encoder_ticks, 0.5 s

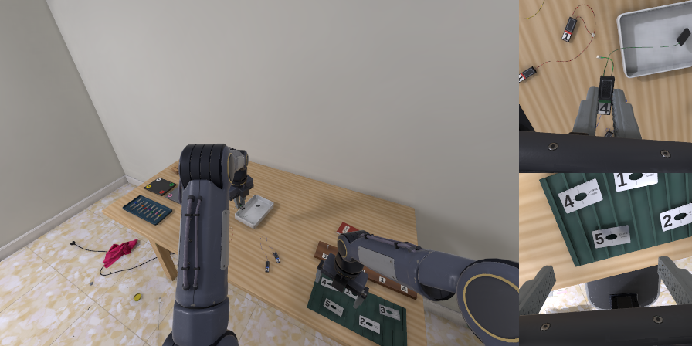R joints -36 57 -3 89 -19 48 49, 441 69 921, 0 0 -100, 0 -100 0, 110. L joints 17 36 -24 74 -4 56 46, 492 510 983, 6 4 -100, 98 -19 5, 14. Torso joints 571. Camera 42 56 1601, 63 50 -59, 62 -79 0
1636,2693,2019,3057,1828,2594,2609,110,2236,2456,1778,2892,2007,2690,2569,14,571

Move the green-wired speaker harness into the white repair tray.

1635,2692,2018,3059,1828,2594,2610,110,2280,2749,1811,2449,2052,2799,2617,11,571
